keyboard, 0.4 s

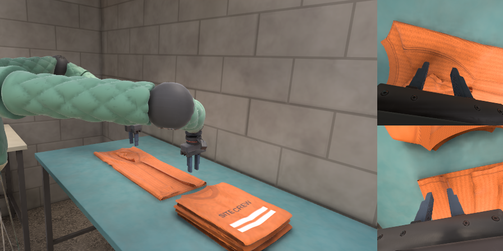R 47 449 1128, 6 100 4, -75 7 -66, 30. L -294 461 1508, 6 100 5, 66 0 -75, 46. Base. Camera 1343, 1 22 98, 100 -6 0

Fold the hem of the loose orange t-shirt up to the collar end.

R> d1 f2 w2 L> d1 f2 w2 B 37 16 0.0
